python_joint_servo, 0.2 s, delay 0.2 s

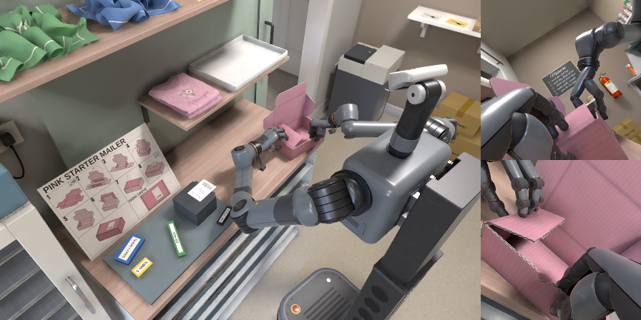R joints 1 65 -28 132 24 -62 52, 490 -238 911, 4 1 -100, 99 10 4, 0, tips 16 38 123, 24 52 124, 6 52 124, -13 50 121. L joints 40 31 -60 68 -22 48 69, 546 -85 934, 1 -78 -63, -5 63 -78, 29, tips 17 -24 124, 26 -70 125, 6 -68 123, -15 -71 121. Torso joints 683. Base. Camera -210 750 1933, 55 -44 -71, -62 -78 0
right.servo_j([0.025, 1.132, -0.493, 2.310, 0.426, -1.078, 0.904])
right.gripper.move(0.000)
right.move_thumb(0.016, 0.038, 0.123)
right.move_index(0.024, 0.052, 0.124)
right.move_middle(0.006, 0.052, 0.124)
right.move_ring(-0.013, 0.050, 0.121)
left.servo_j([0.697, 0.537, -1.046, 1.195, -0.384, 0.839, 1.198])
left.gripper.move(0.029)
left.move_thumb(0.017, -0.024, 0.124)
left.move_index(0.026, -0.070, 0.125)
left.move_middle(0.006, -0.068, 0.123)
left.move_ring(-0.015, -0.071, 0.121)
torso.move(0.683)
base.move(0.000, 0.000, 0.000)

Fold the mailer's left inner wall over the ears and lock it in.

right.servo_j([0.030, 1.124, -0.505, 2.299, 0.428, -1.072, 0.902])
right.move_thumb(0.021, 0.067, 0.110)
right.move_index(0.023, 0.034, 0.115)
right.move_middle(0.006, 0.047, 0.122)
right.move_ring(-0.013, 0.046, 0.119)
left.servo_j([0.871, 0.604, -1.216, 1.246, -0.536, 0.717, 1.387])
left.gripper.move(0.031)
left.move_thumb(0.017, -0.023, 0.124)
left.move_middle(0.006, -0.071, 0.125)
left.move_ring(-0.015, -0.070, 0.121)
base.move(0.000, 0.000, -0.001)
